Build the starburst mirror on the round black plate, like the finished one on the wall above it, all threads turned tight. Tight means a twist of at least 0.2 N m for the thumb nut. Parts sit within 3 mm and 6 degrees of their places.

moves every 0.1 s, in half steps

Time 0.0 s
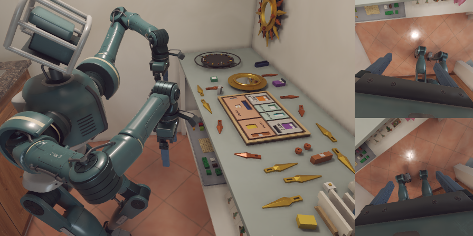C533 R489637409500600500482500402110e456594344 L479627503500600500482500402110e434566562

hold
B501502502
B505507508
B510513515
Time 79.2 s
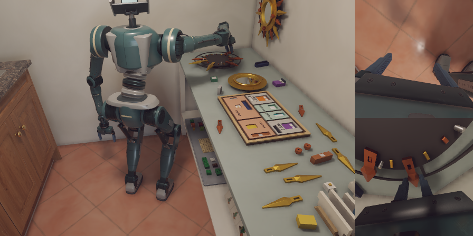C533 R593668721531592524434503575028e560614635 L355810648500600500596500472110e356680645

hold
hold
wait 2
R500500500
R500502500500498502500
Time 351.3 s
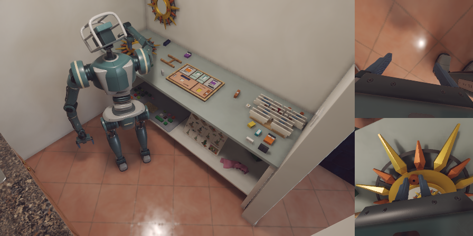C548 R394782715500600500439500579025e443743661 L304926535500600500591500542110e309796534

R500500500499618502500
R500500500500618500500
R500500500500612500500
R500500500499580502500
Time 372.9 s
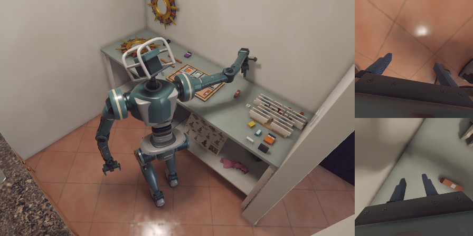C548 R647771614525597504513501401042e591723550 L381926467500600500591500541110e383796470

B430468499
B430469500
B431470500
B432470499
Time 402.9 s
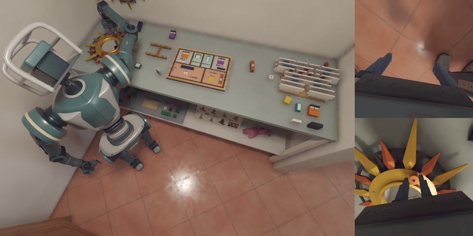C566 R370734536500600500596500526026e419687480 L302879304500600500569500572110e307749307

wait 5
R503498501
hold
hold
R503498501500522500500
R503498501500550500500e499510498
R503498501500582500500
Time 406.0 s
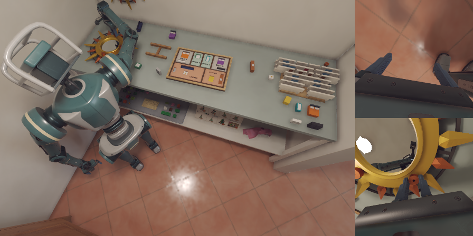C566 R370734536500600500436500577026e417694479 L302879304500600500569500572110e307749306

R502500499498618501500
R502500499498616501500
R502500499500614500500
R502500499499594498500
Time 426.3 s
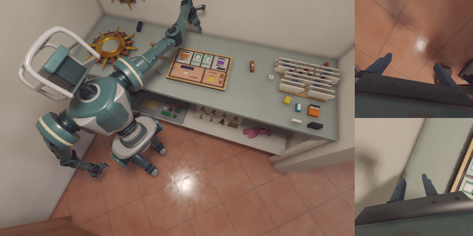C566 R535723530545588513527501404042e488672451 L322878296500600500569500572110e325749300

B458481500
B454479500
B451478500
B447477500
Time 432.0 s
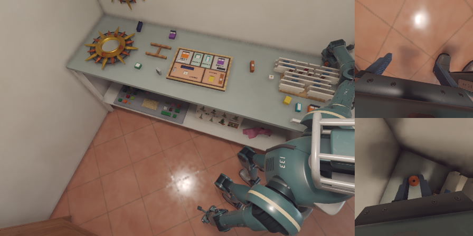C566 R748745455545588513528500404026e702681377 L540878218500600500569500572110e545749221

hold
hold
hold
R500486500
R500468500
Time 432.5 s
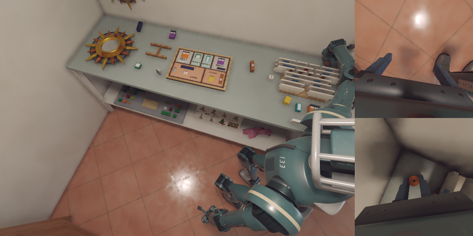C566 R748743455545588513529500404025e703680377 L540878218500600500569500572110e545749221

R500440500
R500420500
R500410500
R496416502
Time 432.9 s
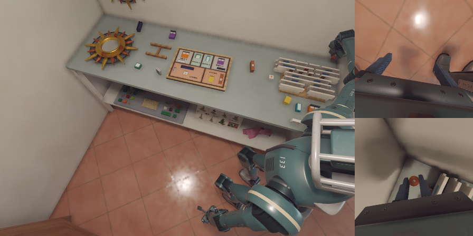C566 R748727454545588513528500404025e705676375 L540878218500600500569500572110e545749221

R479438507
R455464510
R423486518499498498500
R400496521
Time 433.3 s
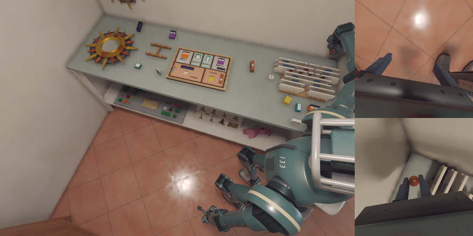C566 R737720457545588513529500404025e705675375 L540878218500600500569500572110e545749221

R384502525
R381502526
R380500525500498500500
R380500520499494503500
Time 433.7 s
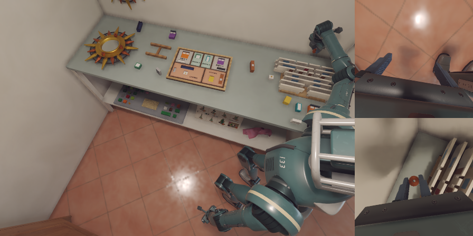C566 R712720462545588514530499405025e698681380 L540878218500600500569500572110e545749221

R381500510496482505500
R380500500495470507500
R377502490493458508500
R376502484491452509500
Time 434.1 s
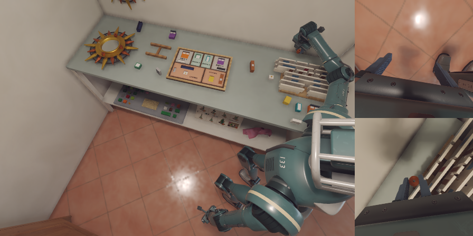C566 R687720462537591520552498414025e694684383 L540878218500600500569500572110e545749221

R377502481491448509500
R376502479494448510500
R374502480497448508500
R375500482499448507500
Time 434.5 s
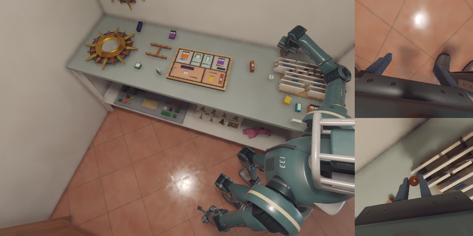C566 R660720458523593528580499439025e692686384 L540878218500600500569500572110e545749221

R375500482500448504500
R375500482502448504500
R375500482505446502500
R375498482508448503500
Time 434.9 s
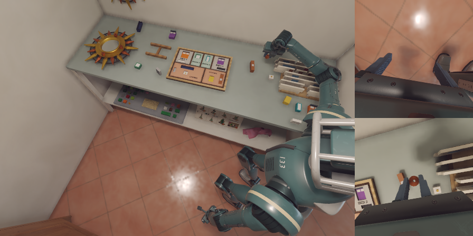C566 R634720455509593536597501474025e685689387 L540878218500600500569500572110e545749221

R375498482508448503500
R377498481509448500500
R382498483512450498500
R390498483512456498500
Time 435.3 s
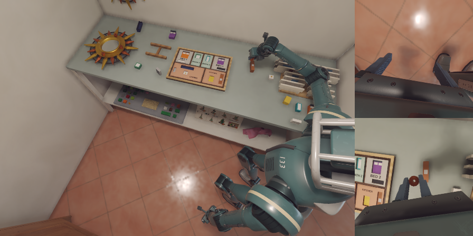C566 R609720451495590543599501510025e675693390 L540879218500600500569500572110e545749221

R417498487511468499500
R446498492506478499500
R476500497504488500500
hold
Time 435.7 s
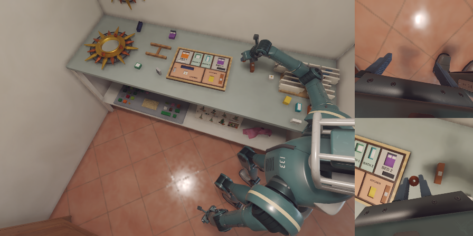C566 R599720450489588546597500524025e668694392 L540878218500600500569500572110e545749221

hold
hold
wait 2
B502501500
B507503501
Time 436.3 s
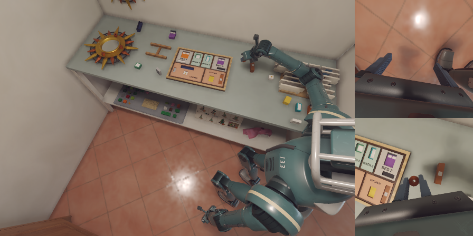C566 R599720450489588546597500524025e668695392 L540878218500600500569500572110e545749221

B515507502
B524511503
B533514504
B540517506
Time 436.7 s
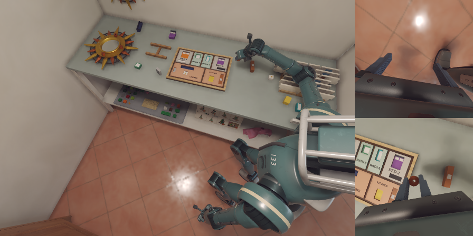C566 R588720453488588546597500525025e658695395 L531878221500600500568500573110e536749224

B546520507
B551523507
B556525507
B560527508
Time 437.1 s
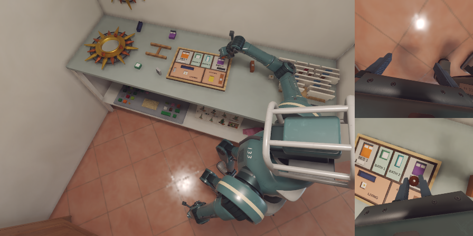C566 R563720460487588546596500527025e634695404 L510878227500600500567500574110e516749230

B564528509
B566529509
B567530509
B566530509
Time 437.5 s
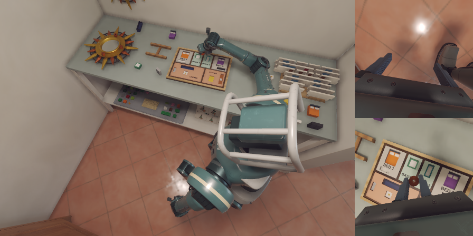C566 R530720469486588546596500529025e602695414 L483878234500600500565500576110e488749237

B565529509
B562528508
B559526508
B555525508
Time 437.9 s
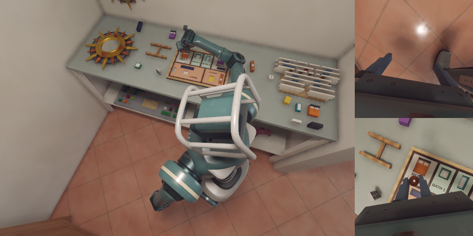C566 R497720476485588545595500532025e571695423 L457879240500600500563500578110e462749243

B550522507
B544520506
R502498499 B537516505
B530513504
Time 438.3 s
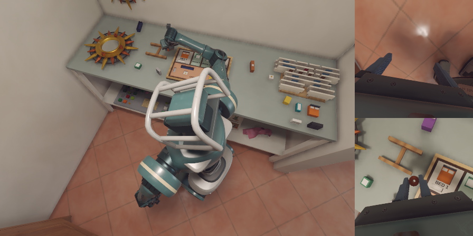C566 R474720481484588545594500533025e548695429 L438879244500600500562500579110e442749247

B522510503
B514506502
B506503501
B505501501
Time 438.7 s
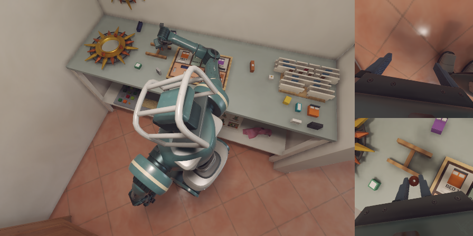C566 R465720482484588545594500534025e540694431 L431879245500600500561500579110e436749249

B511503501
B521505502
B531508504
B539510505
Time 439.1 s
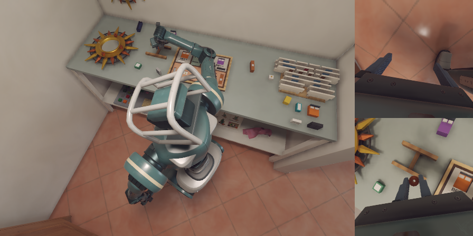C566 R457720485484588545594500535025e533694435 L424878248500600500561500580110e429749251

B546512506
B552513506
B557514507
B562516507
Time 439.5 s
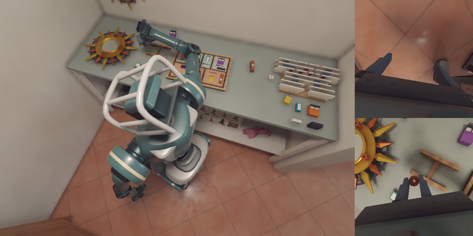C566 R434720493483588544593500536025e510694444 L405878255500600500559500581110e410749259

B566517508
B569518509
B570518509
B570518509
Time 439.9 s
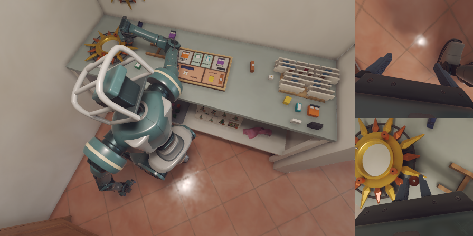C566 R402720503482588544592500539025e480694455 L379878264500600500557500582110e384749268

B569518509
B568518508
B565517508
B561516508
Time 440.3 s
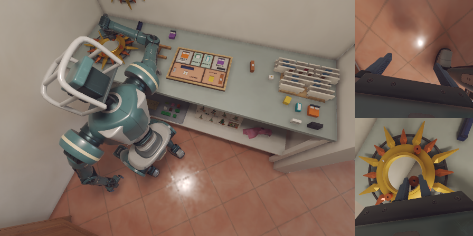C566 R370720511481588543591500541025e449694466 L353879273500600500555500583110e358749276

B556514507
B550512506
B543511505
B536509504
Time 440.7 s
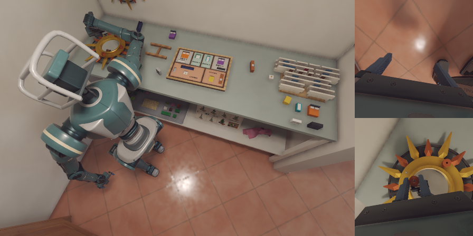C566 R346720518480588543590500543025e425694474 L333878279500600500553500584110e338749282

B528507503
B519505503
B510503502
hold
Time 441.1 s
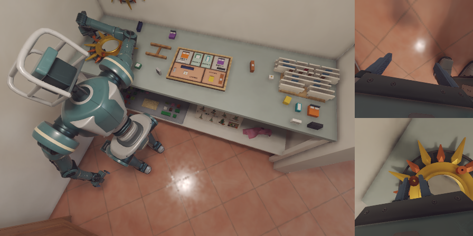C566 R335720520480588543590500543025e415694477 L325879281500600500553500585110e330749285

hold
hold
hold
hold
R505508504
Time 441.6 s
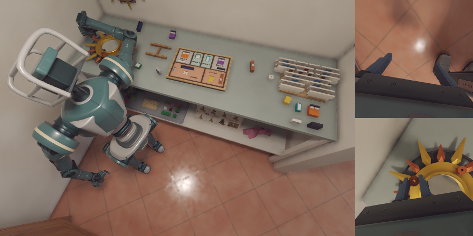C566 R336720520480588543590500543025e416694477 L325878281500600500553500585110e330749285

R506520508499500498500
R507540510
R505552506499500498500
R505548504
